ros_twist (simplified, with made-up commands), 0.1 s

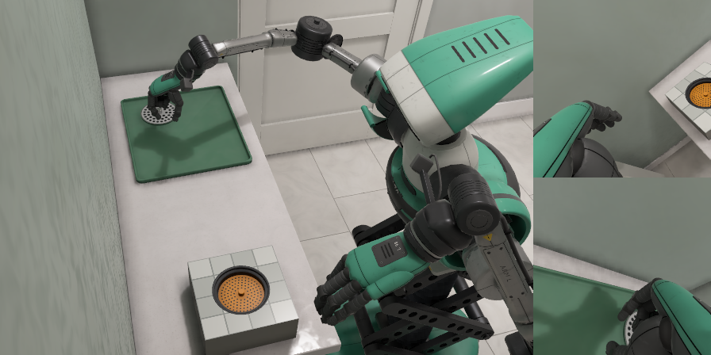R 645 -358 79, -1 1 -100, 94 -33 -1, 16, tips 15 25 124, 15 69 125, 6 44 74, -10 40 66, -21 39 59. L 400 397 326, 0 0 -100, -100 0 0, 96, tips 15 12 123, 21 -106 124, 4 -106 125, -13 -107 122, -28 -104 102. Base. Camera 648 807 1014, -16 -69 -71, -98 19 4

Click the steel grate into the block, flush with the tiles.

right_twist: {linear: {x: 0.037, y: -0.223, z: -0.046}, angular: {x: 0.00, y: 0.00, z: 0.00}}
right_gripper: {position: 0.016}
right_thumb: {thumb_x: 0.000, thumb_y: 0.000, thumb_z: 0.000}
right_index: {index_x: 0.000, index_y: 0.000, index_z: 0.000}
right_middle: {middle_x: 0.000, middle_y: 0.000, middle_z: 0.000}
right_ring: {ring_x: 0.000, ring_y: 0.000, ring_z: 0.000}
right_little: {little_x: 0.000, little_y: 0.000, little_z: 0.000}
left_twist: {linear: {x: 0.000, y: 0.000, z: 0.000}, angular: {x: 0.00, y: 0.00, z: 0.00}}
left_gripper: {position: 0.096}
left_thumb: {thumb_x: 0.000, thumb_y: 0.000, thumb_z: 0.000}
left_index: {index_x: 0.000, index_y: 0.000, index_z: 0.000}
left_middle: {middle_x: 0.000, middle_y: 0.000, middle_z: 0.000}
left_ring: {ring_x: 0.000, ring_y: 0.000, ring_z: 0.000}
left_little: {little_x: 0.000, little_y: 0.000, little_z: 0.000}
cmd_vel: {linear: {x: 0.000, y: 0.000}, angular: {z: 0.00}}
